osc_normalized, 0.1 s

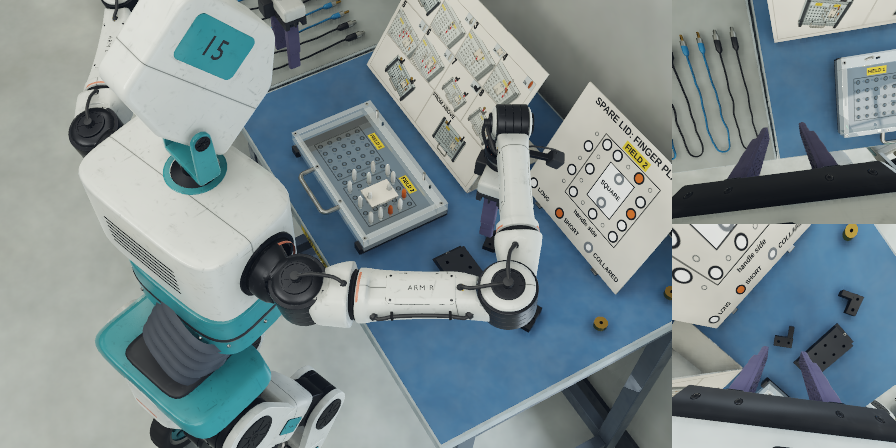R 468 -325 86, -1 0 -100, -96 -28 1, 58. L 514 241 128, 0 0 -100, -36 -93 0, 56. Base. Camera -398 -762 1402, 41 40 -82, 66 -75 -4

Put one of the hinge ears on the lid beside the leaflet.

[0.003, -0.007, -0.084, 0.000, 0.000, 0.000, 0.10, 0.000, 0.000, 0.000, 0.000, 0.000, 0.000, 0.13, 0.000, 0.000, 0.000]
